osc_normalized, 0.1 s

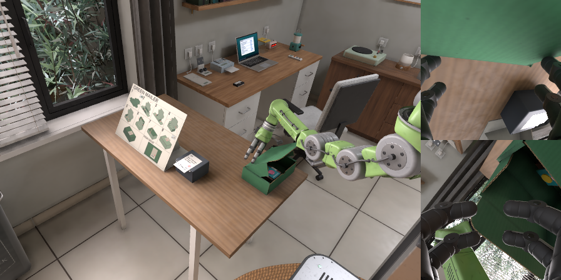R 406 -89 182, 95 -4 -30, -19 71 -68, 25, tips 18 -20 131, 18 20 130, -18 20 131, -18 -20 130. L 613 36 94, 8 42 -90, -31 87 38, 110, tips 18 63 147, 18 -63 147, -18 -63 147, -18 63 146. Base. Camera 89 960 953, 52 -60 -60, -72 -69 7

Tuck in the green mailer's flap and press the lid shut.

[0.018, 0.019, 0.027, -0.101, -0.011, 0.025, 0.62, 0.000, 0.000, 0.000, 0.000, 0.000, 0.000, 0.000, 0.000, 0.000, 0.000, 0.000, 0.000, 0.000, 0.000, 0.000, 0.000, 0.000, 0.000, -0.74, 0.000, 0.000, 0.000, 0.000, 0.000, 0.000, 0.000, 0.000, 0.000, 0.000, 0.000, 0.000, 0.000, 0.000, 0.000]
